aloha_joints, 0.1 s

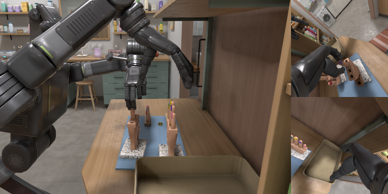R joints 126 56 -76 90 -96 95 -146, 534 -296 343, 1 -1 -100, 100 -1 1, 96, tips 15 -12 123, 21 106 124, 4 106 125, -13 107 122, -28 104 102. L joints 107 17 -75 95 103 -69 -10, 432 -70 206, 5 -4 -100, 0 100 -4, 29, tips 15 -25 124, 24 -69 125, 6 -69 125, -10 -41 62, -22 -40 56. Torso joints 185. Camera 513 -839 475, -4 95 -30, 100 4 -1
[1.871, 0.289, -1.304, 1.662, 1.799, -1.202, -0.174, 0.31, 0.015, -0.025, 0.124, 0.024, -0.069, 0.125, 0.006, -0.069, 0.125, -0.010, -0.041, 0.062, -0.022, -0.040, 0.056, 2.196, 0.982, -1.329, 1.576, -1.670, 1.652, -2.552, 1.00, 0.015, -0.012, 0.123, 0.021, 0.106, 0.124, 0.004, 0.106, 0.125, -0.013, 0.107, 0.122, -0.028, 0.104, 0.102, 0.185]

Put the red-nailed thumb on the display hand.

[1.873, 0.289, -1.302, 1.661, 1.801, -1.204, -0.175, 0.31, 0.015, -0.024, 0.124, 0.023, -0.069, 0.125, 0.006, -0.070, 0.125, -0.010, -0.041, 0.064, -0.021, -0.040, 0.057, 2.196, 0.982, -1.329, 1.576, -1.670, 1.652, -2.552, 1.00, 0.015, -0.012, 0.123, 0.021, 0.106, 0.124, 0.004, 0.106, 0.125, -0.013, 0.107, 0.122, -0.028, 0.104, 0.102, 0.185]
